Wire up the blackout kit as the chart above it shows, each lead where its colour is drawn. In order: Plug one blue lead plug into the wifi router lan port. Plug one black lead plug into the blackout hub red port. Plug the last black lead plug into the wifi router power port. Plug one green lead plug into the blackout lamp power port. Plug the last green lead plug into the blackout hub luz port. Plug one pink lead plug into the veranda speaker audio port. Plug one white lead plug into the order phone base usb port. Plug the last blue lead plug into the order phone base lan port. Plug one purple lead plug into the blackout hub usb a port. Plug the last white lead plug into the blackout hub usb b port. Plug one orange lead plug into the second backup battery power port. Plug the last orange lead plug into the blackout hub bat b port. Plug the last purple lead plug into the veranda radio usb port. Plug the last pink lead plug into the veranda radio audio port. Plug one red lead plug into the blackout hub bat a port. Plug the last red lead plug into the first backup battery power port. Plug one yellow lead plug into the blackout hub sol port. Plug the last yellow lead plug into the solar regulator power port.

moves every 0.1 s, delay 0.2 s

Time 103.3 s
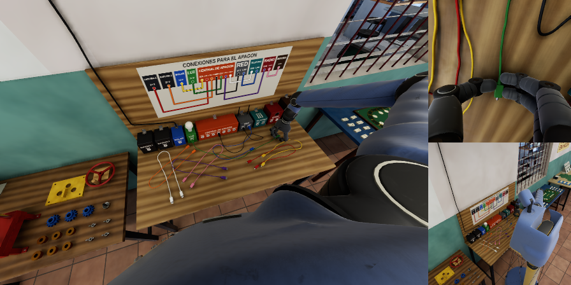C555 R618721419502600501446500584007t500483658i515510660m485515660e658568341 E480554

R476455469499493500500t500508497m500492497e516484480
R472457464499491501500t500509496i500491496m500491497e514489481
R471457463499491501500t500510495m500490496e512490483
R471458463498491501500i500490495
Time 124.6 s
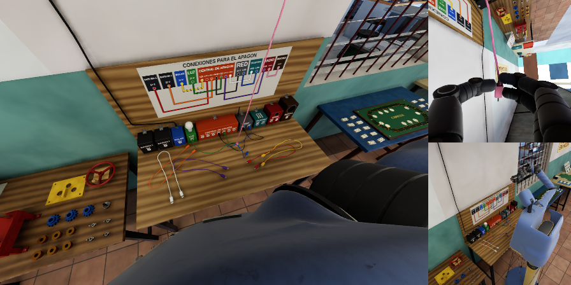C555 R531493353406534506489487401007t500483658i515507660m485516660e679546308 E480554

R500498497
R500498498
hold
hold
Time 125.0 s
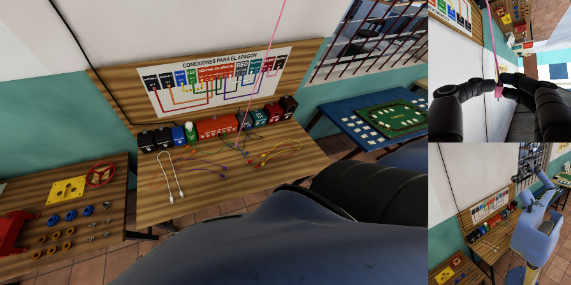C555 R532493353406534506489487401007t500483658i515507660m485516660e679546308 E480554

hold
hold
hold
hold
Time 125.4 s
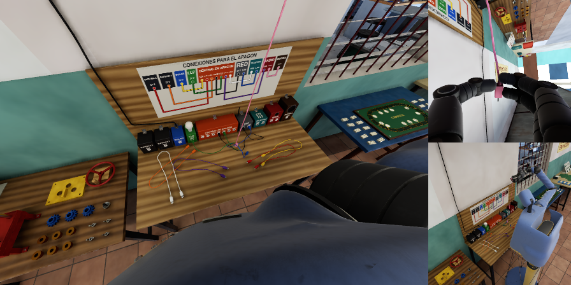C555 R532493353406534506489487401006t500483658i515507660m485516660e679546308 E480554

hold
hold
hold
hold
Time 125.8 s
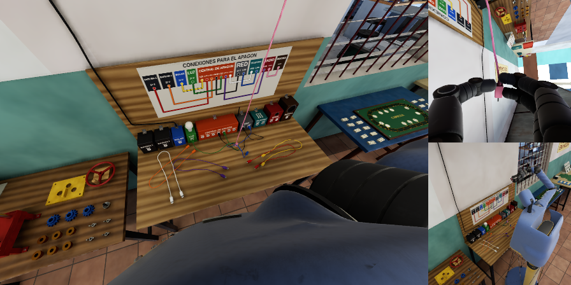C555 R532493353406534506489487401006t500483658i515507660m485516660e679546308 E480554

hold
hold
hold
hold
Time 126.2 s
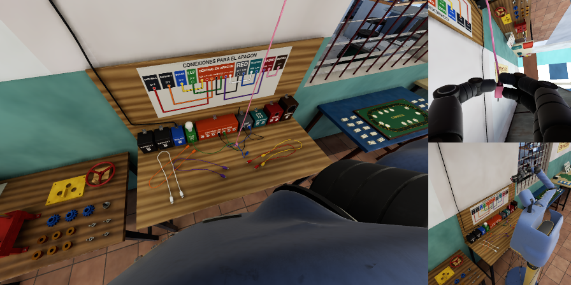C555 R532493353406534506489487401006t500483658i515507660m485516660e679546308 E480554

hold
R510498509500503500500
R521498520501507500500
R529499529501509500500
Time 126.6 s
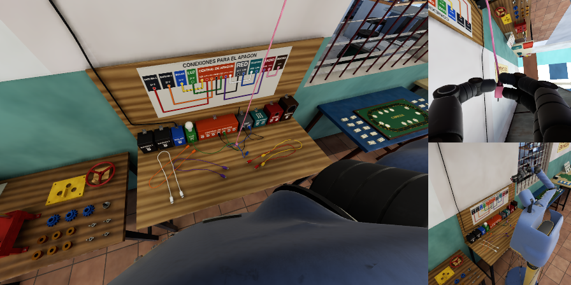C555 R535492357406534509486487402006t500483658i515507660m485516660e679547307 E480554

R533499533501510500500
R534498535500510500500
R532498534500510499500
R526499528499508499500
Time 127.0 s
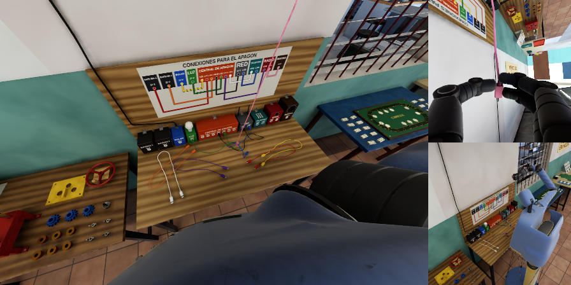C555 R547493370408533520474487404006t500483658i515507660m485516660e680550304 E480554

R518498520499506499500
R509498509500504499500
hold
Rt500510495i500492496m500491496
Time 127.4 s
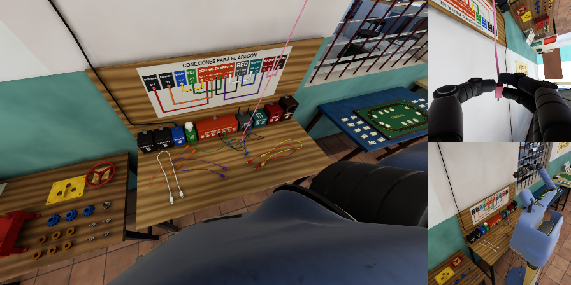C555 R556493380410534527467486407006t500483658i515507660m485516660e680550304 E480554

Rt500508496i500493497m500493497
hold
hold
R498499499m500492497
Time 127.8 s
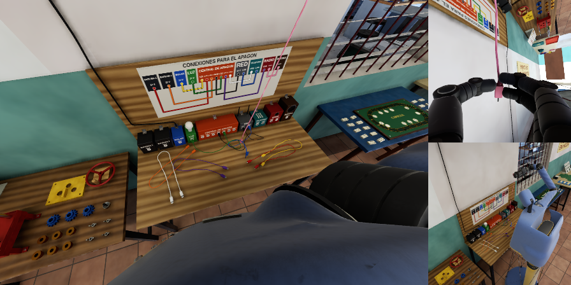C555 R556493380410534528466487407007t500482659i515507660m485516660e680550304 E480554

R498499499
hold
hold
hold
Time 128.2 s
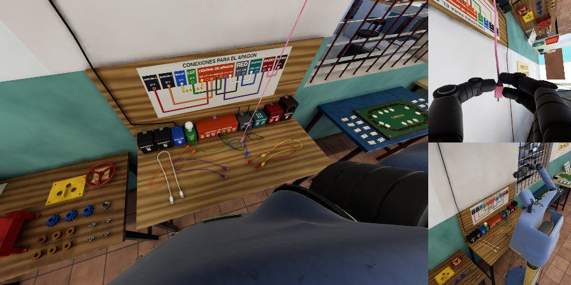C555 R556493380410534528466487407007t500482659i515507661m485516661e680550304 E480554

R499498498
hold
hold
hold
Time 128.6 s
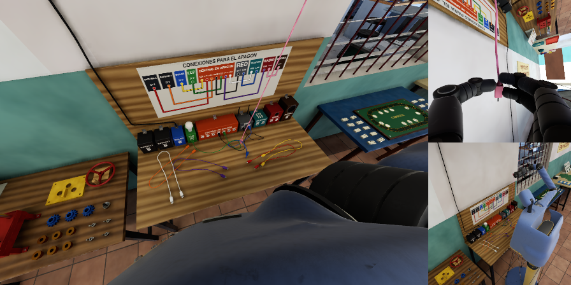C555 R556493380410534528466487407007t500482659i515507661m485516661e680550304 E480554

hold
hold
hold
hold
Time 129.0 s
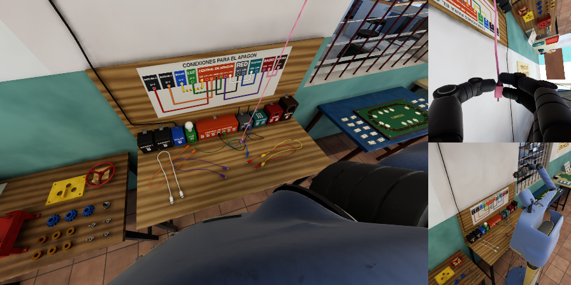C555 R556493380410534528466487407007t500482659i515507661m485516661e680550304 E480554

hold
hold
hold
R500538498
R501577499
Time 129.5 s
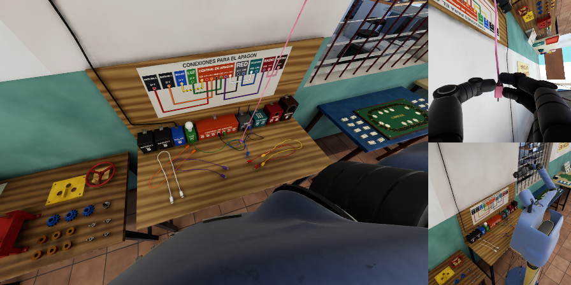C555 R556493380410534528466487407007t500482659i515507661m485516661e680550304 E480554

R504580498500501501500t500510495i500492496m500491496e511554456
R503561497500501500500t500511494i500491495m500490495
R500544498
R498520498
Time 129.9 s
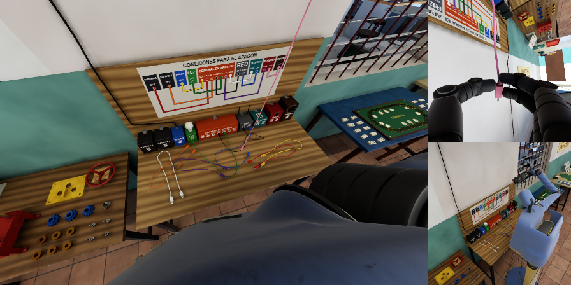C555 R557517380411534529465487407007t500482659i515507661m485516661e684566289 E480554

hold
Rt500509496i500493496m500492496
R499499498
hold
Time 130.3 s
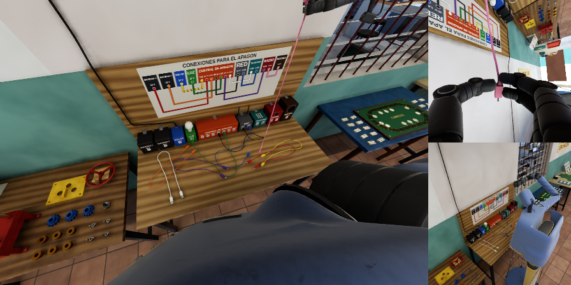C555 R557527380411535529465487407006t500482659i515507660m485516661e685569287 E480554

hold
hold
hold
hold
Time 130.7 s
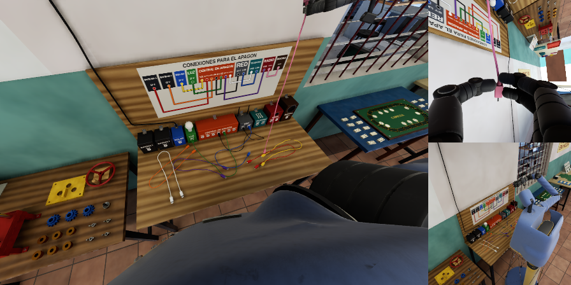C555 R557527380411535529465487407007t500482659i515507661m485516661e685569287 E480554

hold
hold
hold
hold
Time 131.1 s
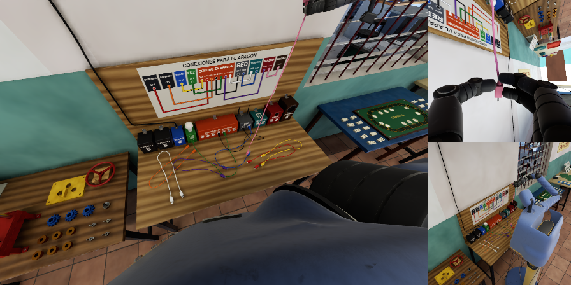C555 R557527380411535529465487407007t500482659i515507661m485516661e685569287 E480554

R499498498
hold
hold
hold
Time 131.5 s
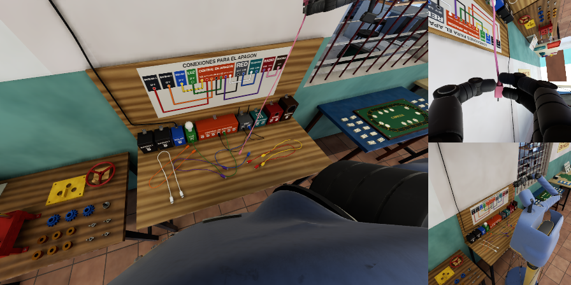C555 R557527380411535529465487407007t500482659i515507661m485516661e685569287 E480554

hold
hold
hold
hold
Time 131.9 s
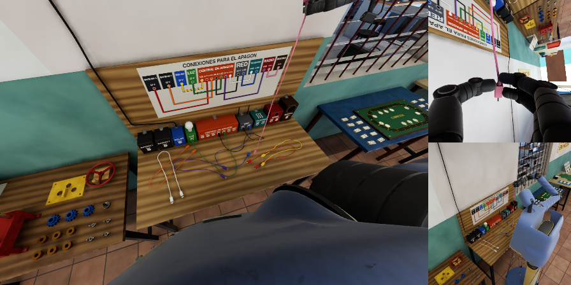C555 R557527380411535529465487407007t500482659i515507661m485516661e685569287 E480554

hold
hold
hold
hold
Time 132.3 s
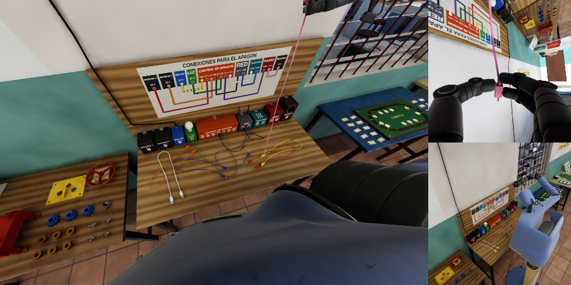C555 R557527380411535529465487407007t500482659i515507661m485516661e685569287 E480554

hold
hold
hold
hold
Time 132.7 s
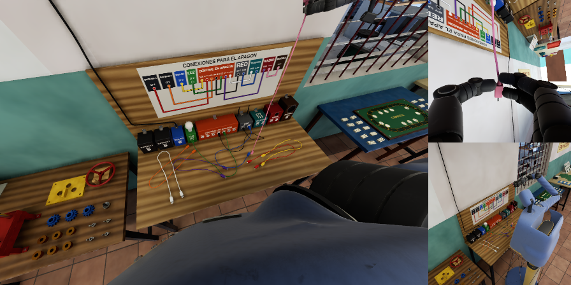C555 R557527380411535529465487407007t500482659i515507661m485516661e685569287 E480554

hold
hold
hold
hold
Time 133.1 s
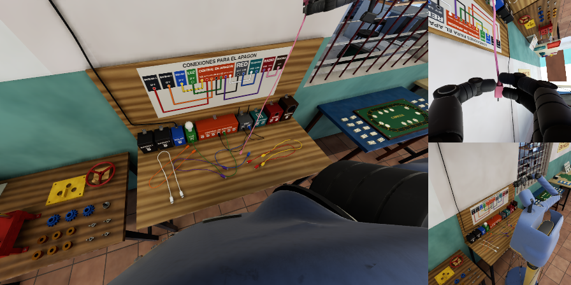C555 R557527380411535529465487407007t500482659i515507661m485516661e685569287 E480554

hold
R509497491500502500500
R521495484500505501500
R534492475500509501500
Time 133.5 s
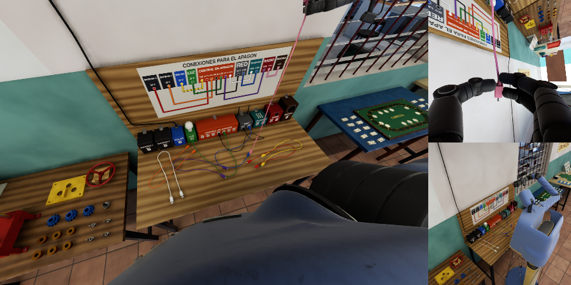C555 R559526379411535530464487408007t500482659i515507661m485516661e685569285 E480554

R543490469500512500500e501530468
R549494468500513500500t500510495i500492496m500491496e499533466
R552500470500514499500t500511494i500491495m500490495e498532464
R554508475499515497500t500512493i500490494e498527461
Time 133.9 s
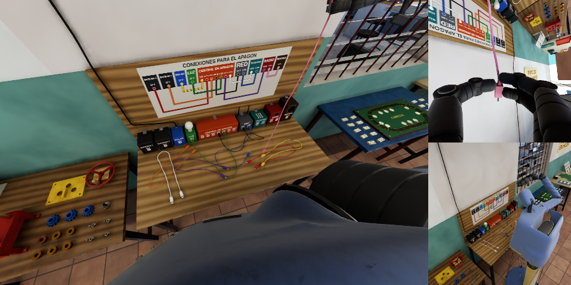C555 R574524370416534542451486414007t500482659i515507661m485516661e685582272 E480554

R553516481498514496500m500489495e497522462
R552522487497513495500e497516464
R552526493496513494500e497510466
R553527500495512493500e499502469
